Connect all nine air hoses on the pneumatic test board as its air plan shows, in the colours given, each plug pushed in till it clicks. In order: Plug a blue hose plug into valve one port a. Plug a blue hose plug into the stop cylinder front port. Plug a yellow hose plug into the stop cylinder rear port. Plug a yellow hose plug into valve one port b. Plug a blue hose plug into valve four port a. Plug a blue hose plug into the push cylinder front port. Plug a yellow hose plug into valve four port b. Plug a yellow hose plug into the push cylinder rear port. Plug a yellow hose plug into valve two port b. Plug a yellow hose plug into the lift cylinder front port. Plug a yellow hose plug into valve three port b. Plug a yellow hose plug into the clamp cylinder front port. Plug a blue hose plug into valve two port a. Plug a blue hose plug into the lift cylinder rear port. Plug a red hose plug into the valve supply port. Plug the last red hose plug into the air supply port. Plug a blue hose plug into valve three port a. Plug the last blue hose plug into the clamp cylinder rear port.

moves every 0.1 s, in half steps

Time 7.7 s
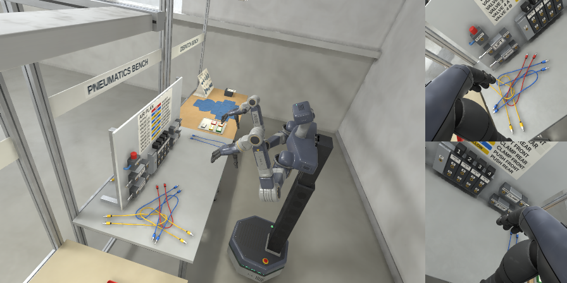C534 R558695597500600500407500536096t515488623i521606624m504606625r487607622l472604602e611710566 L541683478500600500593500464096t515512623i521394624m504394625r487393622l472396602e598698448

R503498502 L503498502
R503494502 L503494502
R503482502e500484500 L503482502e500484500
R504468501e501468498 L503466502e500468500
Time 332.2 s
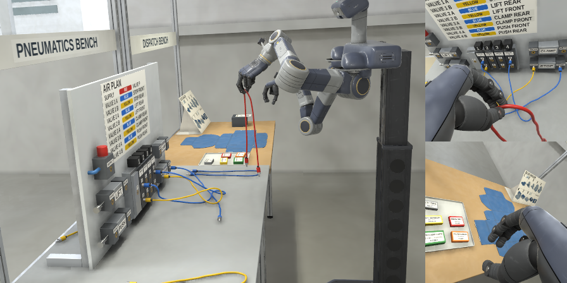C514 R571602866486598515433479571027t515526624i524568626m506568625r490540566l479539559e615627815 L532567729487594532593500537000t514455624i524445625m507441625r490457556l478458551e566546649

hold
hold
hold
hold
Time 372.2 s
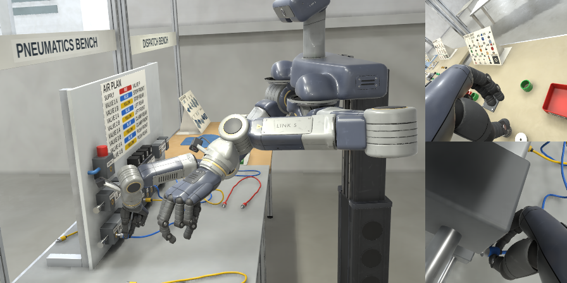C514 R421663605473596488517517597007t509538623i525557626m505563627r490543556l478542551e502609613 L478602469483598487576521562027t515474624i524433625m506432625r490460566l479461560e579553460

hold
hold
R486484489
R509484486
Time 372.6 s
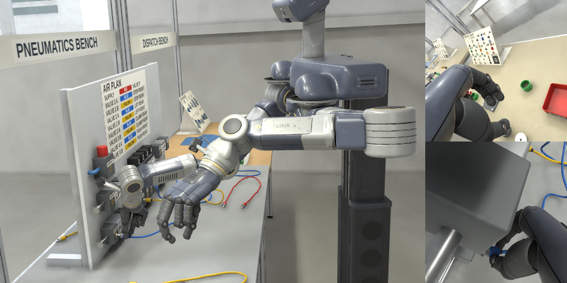C514 R422662605472595488517517597007t509539623i526557626m505564627r490543556l478542551e503609614 L478602469484598487576521562027t515474624i524433625m506432625r490460566l479461560e579553460

R530484483
R529488487
hold
hold
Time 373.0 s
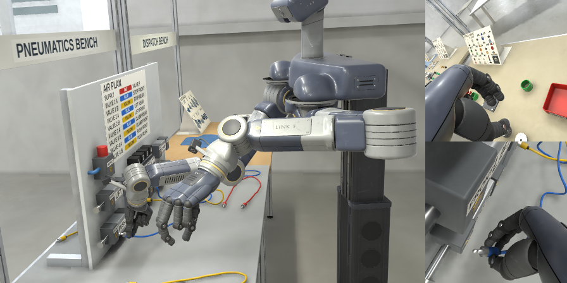C514 R425660602470595487515518597007t510537623i526556626m506562627r490543556l478542551e507614614 L478603468484598487576521562027t515474624i524433625m506432625r490460566l479461560e580553460

R503500505t507517494i496489496m500486494
hold
hold
hold
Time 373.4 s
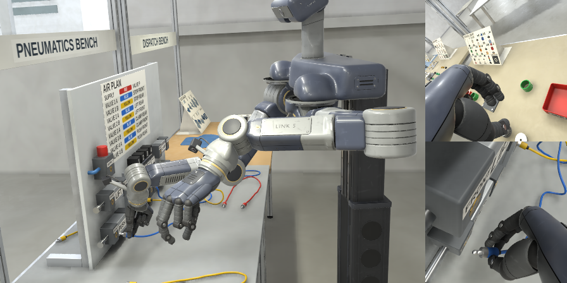C514 R425661602470595487515518597007t510536624i525556626m507562627r490543556l478542551e507615614 L478602469484598487576521562027t515474624i524433625m506432625r490460566l479461560e580553460

R528486500500492500500
R555476499500484500500
R571472501500476500500t507519493i497489496
R574472504500470500500t507522492i497488495m498485494
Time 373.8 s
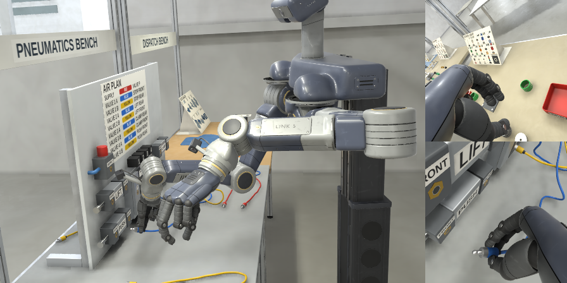C514 R437656602472595483501518598007t510536624i525556626m507562627r490543556l478542551e516623617 L478602468484598487576521562027t515474624i524433625m506432625r490460566l479461560e580553460

R559480507500466500500t507524491i496486495m498483493
R539490509500464500500t508525489i496486494
R530496511501464498500m500483492
R527496511501464498500i497486494
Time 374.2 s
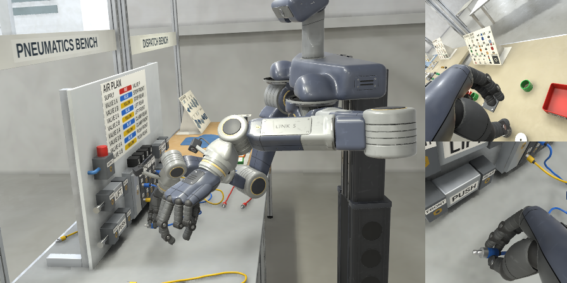C514 R445654603477595477478517596007t510536624i524555626m506561627r490543556l478542551e526630624 L478602469484598487576521562027t515474624i524433625m506432625r490460566l479461560e579553460

R524496512500464500500
R524496512500464500500
R526496513500464500500
R525496510500464500500
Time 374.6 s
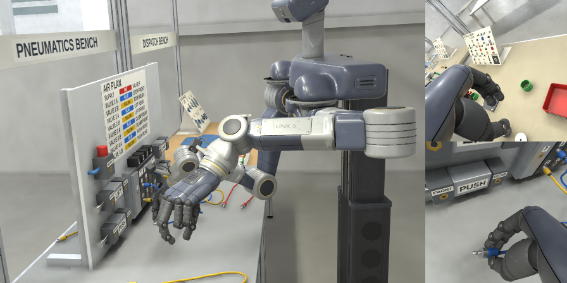C514 R450653605485595472452517586007t510536624i525555626m508561627r490543556l478542551e534634629 L478602469484598487576521562027t515474624i524433625m506432625r490460566l479461560e579553460

R524496512500464500500t507523492i496488495m498485493
R524496512500464500500t507525491i496487495m498484493
R524496512500464500500t507519494i497490496m498487494
R525496510500462500500
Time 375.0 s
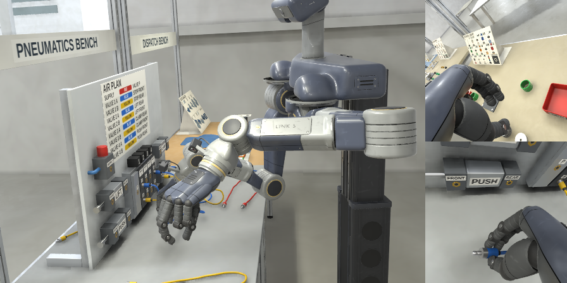C514 R456652607493595469430517570007t510535624i525555626m507561627r490543556l478542551e542636633 L478602468484598487576521562027t515474624i524433625m506432625r490460566l479461560e579553460

R524496512500464500500
R524494512500464500500
R525494510500462500500
R525496510500464500500
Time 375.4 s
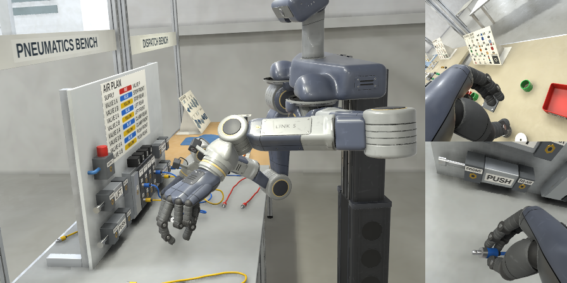C514 R462651609503595469412517544007t510535624i525555626m507560627r490543556l478542551e548637636 L478602469484598487576521562027t515474624i524433625m506432625r490460566l479461560e579553460

R522498511500464500500
R520498511500464500500
R516502513500464500500
R508506512500462500500
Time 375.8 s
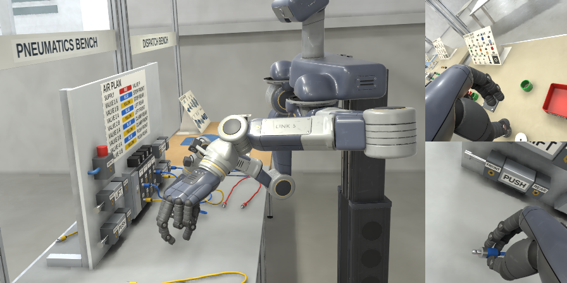C514 R466652611512595471403517518008t511535624i525555626m507560626r490543556l478542551e551637637 L478602468484598487576521562027t515474624i524433625m506432625r490460566l479461560e579553460

R503508513500462500500
R499508514500464500500
R499510514500464500500
R501510514502462501500
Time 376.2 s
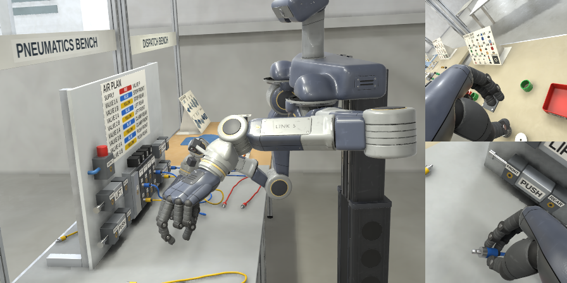C514 R465654614519595476402517491008t511535624i525555626m507560626r490543556l478542551e549637637 L478602468484598487576521562027t515474624i524433625m506432625r490460566l479461560e579553460

R501510514502462501500
R500510513500464500500
R500510513500464500500
R500510513500464500500
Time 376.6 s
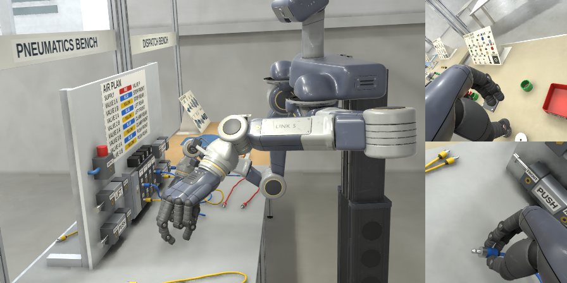C514 R465656616525595483408517464008t511535624i525555626m507560626r490543556l478542551e545637637 L478602468484598487576521562027t515474624i524433625m506432625r490460566l479461560e579553460

R500508513500464500500
R501510514502462501500
R501510514502462501500
R501510511500464500500
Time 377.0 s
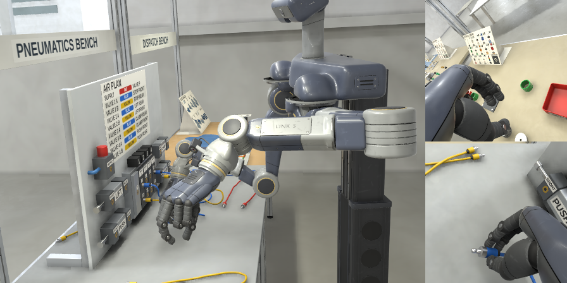C514 R465659619529595491422518440008t512535624i525555626m506560626r490543556l478542551e540636638 L478602469484598487576521562027t515474624i524433625m506432625r490460566l479461560e579553460

R501510511500464500500
R500510513499464502500
R500510513499464502500
R501516511500464500500
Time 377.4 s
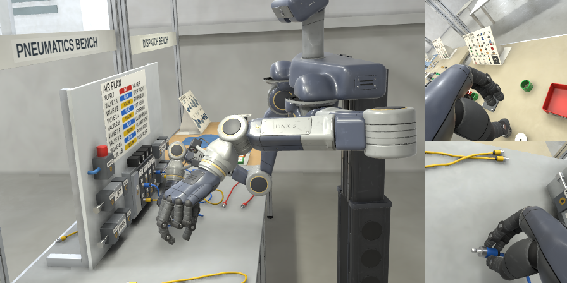C514 R465661622530596498442517421008t512535625i525555626m506560626r490543556l478542551e535634640 L478602469484598487576521562027t515474624i524433625m506432625r490460566l479461560e579553460

R502538510502470501500
R501558508502478501500
R501558506500488500500
R502544504t505522492i496488495m499487494
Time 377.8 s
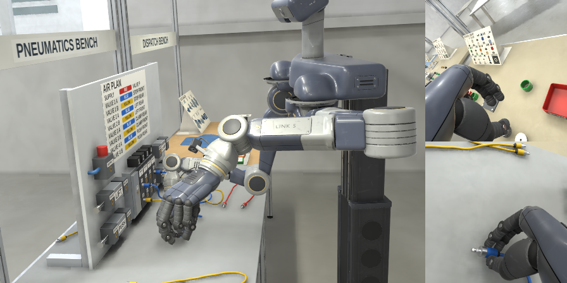C514 R465673623530595503454517413008t512535625i525555626m506559626r490543556l478542551e533634641 L478602469484598487576521562027t515474624i524433625m506432625r490460566l479461560e580553460

R503524503t505524491i496487495m499486494
Rt505521493i497489496m499488495
R502500501i497489496
hold
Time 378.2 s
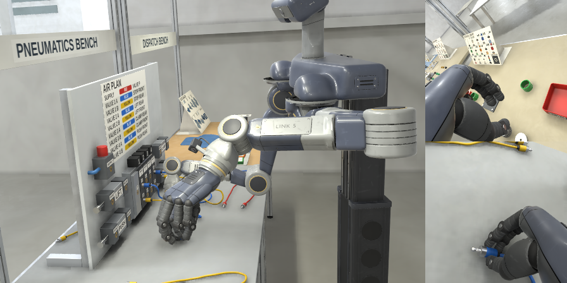C514 R465675623529596503453517413008t513534625i525556626m506559626r490543556l478542551e534634641 L478602469484598487576521562027t515474624i524433625m506432625r490460566l479461560e580553460

hold
Rt504520493m500489495
Rt503511496i498497498m500496497r500499502l500499501
Rt502493499i501512500m501510499r500499504l501499503
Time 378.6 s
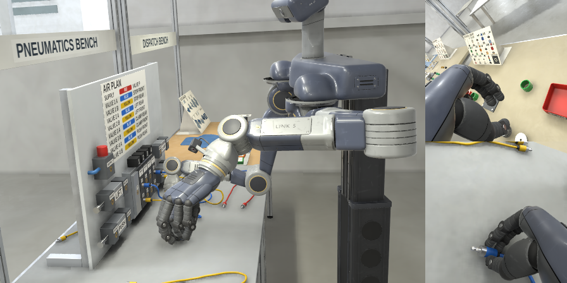C514 R465675623529596503453517413008t513534625i525556626m506559626r490543556l478542551e534634641 L478602469484598487576521562027t515474624i524433625m506432625r490460566l479461560e579553460

Rt502482500i500519500m500515499r500498508l501497506
Rt501478500i499521500m501520500r500499505l501498507
Rt500484500i498515499m500514500
Rt500494500i499506499m500507500r500500502
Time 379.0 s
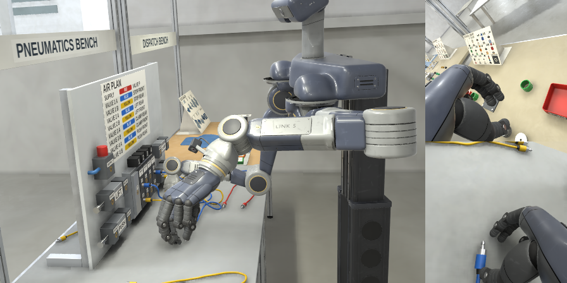C514 R465675623529596503453517413050t515514624i524579626m506579625r490541563l479539558e534634641 L478602469484598487576521562027t515474624i524433625m506432625r490460566l479461560e579553460

Rl500500502
Rr500500502
Rr500500502
hold
Rr500499501
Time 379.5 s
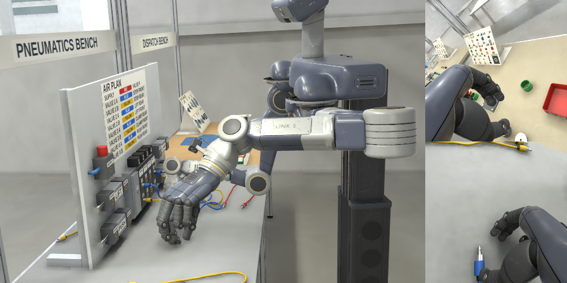C514 R465675623529596503453517413050t515514625i524579625m506580625r490541566l478539560e534634641 L478602469484598487576521562027t515474624i524433625m506432625r490460566l479461560e579553460

R503498500
R504484501
R506468502
R507450501
